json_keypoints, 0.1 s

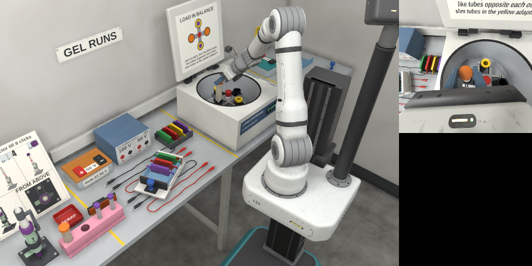R -228 -500 256, 4 -67 -74, -100 -6 1, 34. Base. Camera 961 316 1117, -61 -48 -63, -62 78 0
{"arm": {"points": [-232.0, -419.7, 344.9, -201.0, -498.5, 255.8, -254.6, -501.9, 256.3]}, "base": [0.0, 0.0, 0.000]}

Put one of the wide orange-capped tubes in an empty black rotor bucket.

{"arm": {"points": [-231.7, -419.2, 324.9, -201.6, -498.1, 235.8, -253.3, -501.5, 236.3]}, "base": [0.2, 0.0, 0.000]}
